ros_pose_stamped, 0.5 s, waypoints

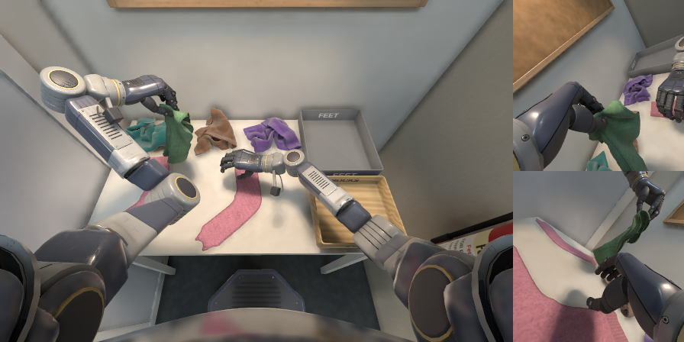R 494 89 865, 12 56 -82, 17 80 57, 50, tips 15 14 125, 21 79 126, 4 79 125, -13 80 122, -27 82 110. L 574 243 1092, 26 -27 -93, -66 66 -37, 4, tips 17 -33 126, 21 -52 126, 4 -52 126, -12 -47 122, -27 -49 109. Base. Head 0 58. Camera 103 0 1508, 53 0 -85, 0 -100 0
right_pose: {position: {x: 0.4943, y: 0.0891, z: 0.8648}, orientation: {x: 0.100, y: 0.949, z: 0.298, w: 0.029}}
right_gripper: {position: 0.0504}
right_thumb: {thumb_x: 0.0146, thumb_y: 0.0139, thumb_z: 0.1247}
right_index: {index_x: 0.0214, index_y: 0.0794, index_z: 0.1258}
right_middle: {middle_x: 0.0043, middle_y: 0.0794, middle_z: 0.1252}
right_ring: {ring_x: -0.0126, ring_y: 0.0797, ring_z: 0.1218}
right_little: {little_x: -0.0273, little_y: 0.0816, little_z: 0.1097}
left_pose: {position: {x: 0.5737, y: 0.2426, z: 1.0916}, orientation: {x: -0.375, y: 0.907, z: -0.176, w: 0.071}}
left_gripper: {position: 0.0038}
left_thumb: {thumb_x: 0.0170, thumb_y: -0.0333, thumb_z: 0.1256}
left_index: {index_x: 0.0210, index_y: -0.0524, index_z: 0.1263}
left_middle: {middle_x: 0.0036, middle_y: -0.0518, middle_z: 0.1263}
left_ring: {ring_x: -0.0125, ring_y: -0.0472, ring_z: 0.1217}
left_little: {little_x: -0.0271, little_y: -0.0490, little_z: 0.1092}
base: {forward: 0.0000, left: 0.0000, turn_left: 0.000}
head: {pan: -0.001, tilt: 1.012}

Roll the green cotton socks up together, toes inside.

right_pose: {position: {x: 0.4942, y: 0.0892, z: 0.8649}, orientation: {x: 0.100, y: 0.949, z: 0.298, w: 0.029}}
right_gripper: {position: 0.0501}
right_thumb: {thumb_x: 0.0146, thumb_y: 0.0140, thumb_z: 0.1247}
right_middle: {middle_x: 0.0044, middle_y: 0.0795, middle_z: 0.1251}
right_little: {little_x: -0.0273, little_y: 0.0818, little_z: 0.1097}
left_pose: {position: {x: 0.5551, y: 0.2367, z: 1.0472}, orientation: {x: -0.322, y: 0.930, z: -0.168, w: 0.059}}
left_gripper: {position: 0.0000}
left_thumb: {thumb_x: 0.0166, thumb_y: -0.0505, thumb_z: 0.1208}
left_index: {index_x: 0.0206, index_y: -0.0416, index_z: 0.1223}
left_middle: {middle_x: 0.0042, middle_y: -0.0477, middle_z: 0.1237}
left_ring: {ring_x: -0.0122, ring_y: -0.0469, ring_z: 0.1211}
left_little: {little_x: -0.0275, little_y: -0.0498, little_z: 0.1092}
base: {forward: -0.0001, left: 0.0000, turn_left: 0.001}
